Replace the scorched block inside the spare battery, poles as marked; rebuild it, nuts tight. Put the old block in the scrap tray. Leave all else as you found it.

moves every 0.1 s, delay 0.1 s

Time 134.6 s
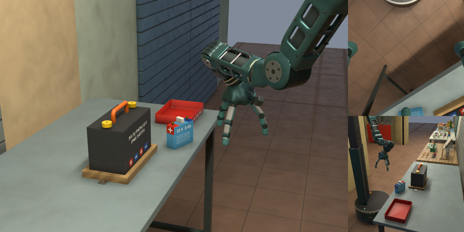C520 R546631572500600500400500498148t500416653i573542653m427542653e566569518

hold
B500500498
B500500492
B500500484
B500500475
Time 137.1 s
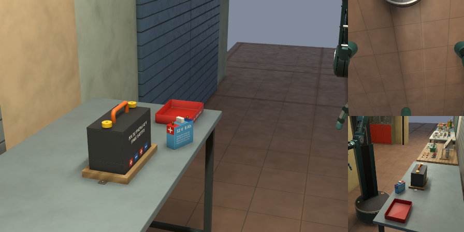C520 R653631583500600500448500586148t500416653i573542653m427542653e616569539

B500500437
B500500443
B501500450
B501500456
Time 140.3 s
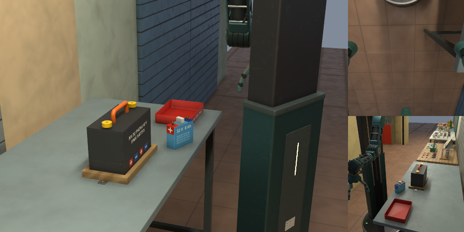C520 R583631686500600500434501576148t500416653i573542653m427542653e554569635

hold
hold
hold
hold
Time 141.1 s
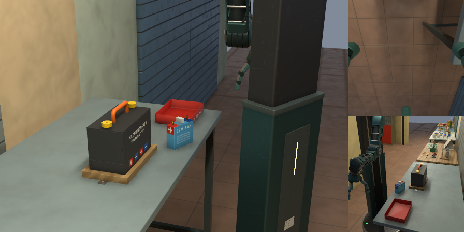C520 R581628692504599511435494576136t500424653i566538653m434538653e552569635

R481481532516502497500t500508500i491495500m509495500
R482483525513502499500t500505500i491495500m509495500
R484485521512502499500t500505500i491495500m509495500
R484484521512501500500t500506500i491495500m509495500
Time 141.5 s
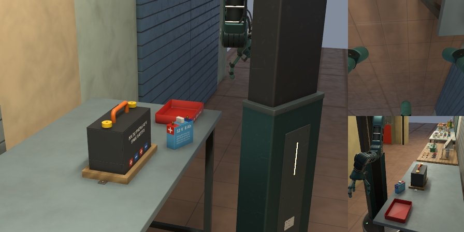C520 R573620705508595532437480575113t500433653i555532653m445532653e549570635

R479479524515502500500t500507500i491495500m509495500
R473474527518503501500t500508500i490494500m510494500
R469471527519503502500t500508500i490494500m510494500
R467469525518502503500t500508500i490494500m510494500
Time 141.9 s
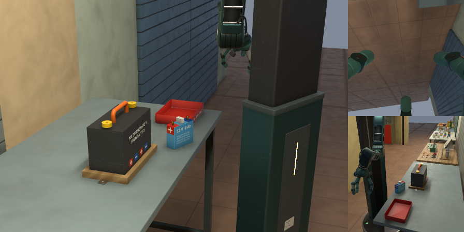C520 R563609716508584553440461570089t500442653i544525653m456525653e545570634

R466468522518502504500t500508500i490494500m510494500
R467469518518503505500t500508500i495497500m505497500
R472473513515502505500t500510500i495497500m505497500
R477478509511502505500t500512500
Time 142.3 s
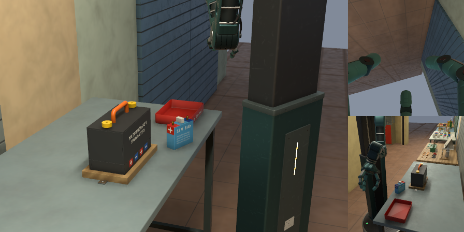C520 R550597724506571570445443562071t500451653i536521653m464521653e541571633

R479481507509501505500t500504499i492495498m508495498
R478480507510501505500t500516496i478487492m522487492
R474476506512502506500t500503499i498499499m502499499
R467471504514502508500t500501501i507504502m493504502
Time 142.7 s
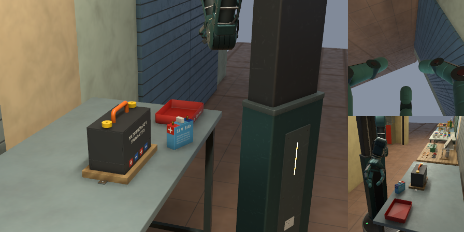C520 R541588727503560580451431554040t500465651i522512649m478513649e539571632

R462468502515502511500t500495502
R460466500514502513500
R460466496514502514500
R460467493513501515500
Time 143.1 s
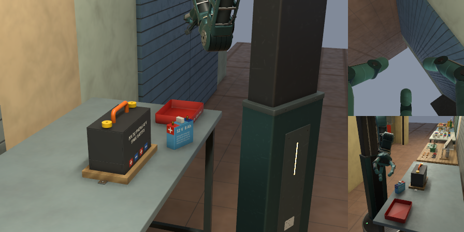C520 R522572728497540592468413537059t500462653i533519653m467519653e533572630

R459469490512501516500
R458469487510501518500
R459472483509500519500
R459474480507500519500
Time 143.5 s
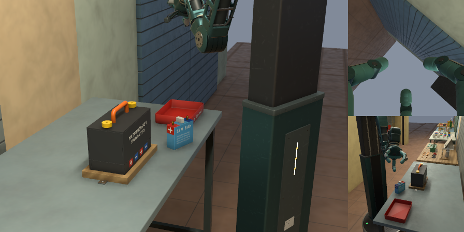C520 R505558723491524597492403523060t500462653i533519653m467519653e529572627

R459477476505500520500
R458479474503499521500
R459484471501499522500
R460488469499498522500
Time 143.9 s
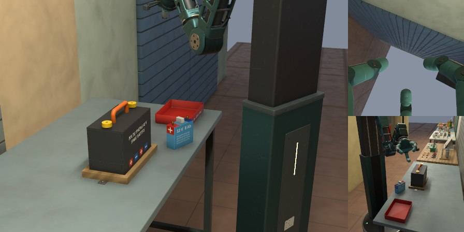C520 R487549712485515598522404518060t500462653i533519653m467519653e525573622

R460493466496498521500
R459496463493498521500
R461501462491497520500
R463506462489497518500
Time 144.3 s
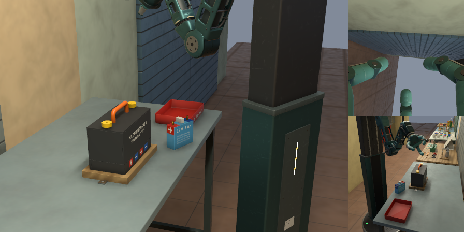C520 R470548696477519596549417528060t500462653i533519653m467519653e521574617

R466509463488497515500
R469511463487497513500
R471514462485497512500
R472516460484497510500
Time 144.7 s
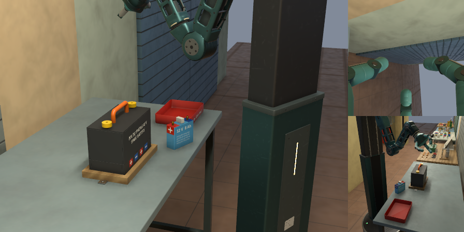C520 R456553680469531590563436544060t500462653i533519653m467519653e519574612

R473519458484497508500
R474522456483497507500
R477523456483497505500
R480522458483497504500
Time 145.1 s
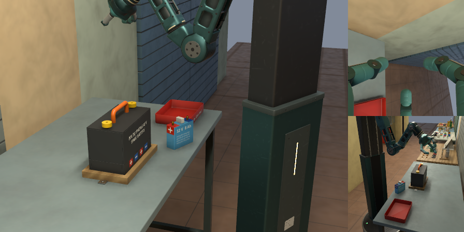C520 R445562661462548579567455559060t500462653i533519653m467519653e519575607

R483523457483498502500
R485525455482498501500
R487525454482498499500
R489526454483499498500
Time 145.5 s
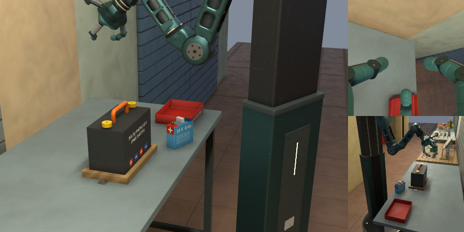C520 R438573642460566563566473570060t500462653i533519653m467519653e519575603

R492525454484499497500
R495524455484499496500
R498523457485499496500
R500523457485499495500
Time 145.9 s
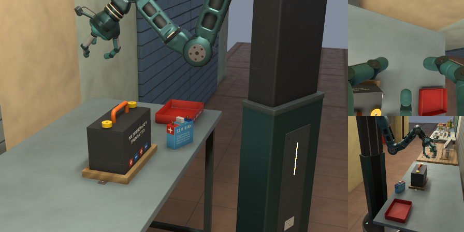C520 R436584622463581546564486575060t500462653i533519653m467519653e519576600

R503524456485500493500
R504522457486500493500
R505519463488500494500
R506515470491500494500
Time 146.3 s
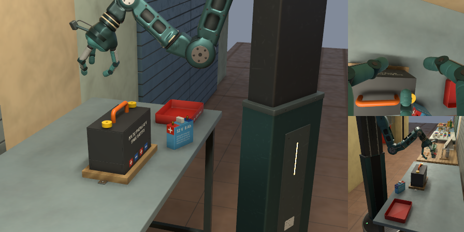C520 R437592606470590531563494577060t500462653i533519653m467519653e520576598

R506513474492500494500
R507513473492500494500
R510516467490501493500
R512517463489501491500
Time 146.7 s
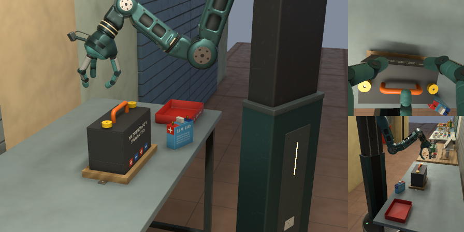C520 R441600591481596518564499577060t500462653i533519653m467519653e521576595

R509511475
R504504490497500498500
hold
R500500501
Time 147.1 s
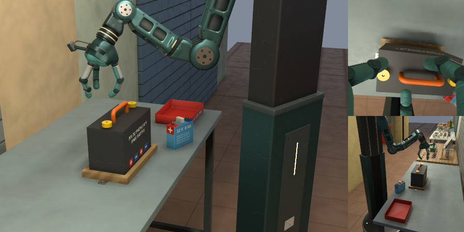C520 R444603584486598512564500577060t500462653i533519653m467519653e521577594

hold
hold
R508508482496501495500
R516515466492501490500
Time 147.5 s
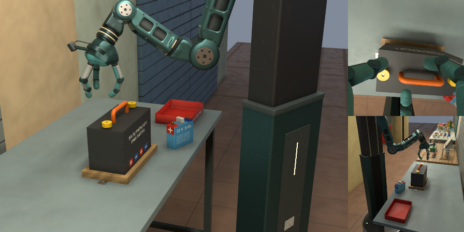C520 R445604582489599509564500576060t500462653i533519653m467519653e521577594

R517514466492501490500
R513510476494501493500
R507505487496501496500
hold
